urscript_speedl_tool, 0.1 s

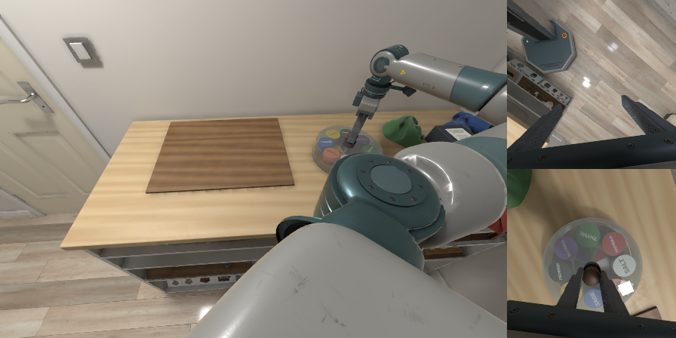R 369 462 568, 0 100 0, -50 1 -87, 34. L -522 300 -197, 0 100 0, -64 0 -77, 128. Base. Head -51 49. Camera 572, 0 75 66, 100 0 0

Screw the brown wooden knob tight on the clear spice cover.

speedl(in_tool([0.000, 0.000, 0.000, 0.00, 0.00, 0.00]), a=5) # right
rq_move(206) # right
speedl(in_tool([0.000, 0.000, 0.000, 0.00, 0.00, 0.00]), a=5) # left
rq_move(0) # left
set_base([0.000, 0.000, 0.00])
set_head([0.00, 0.00])
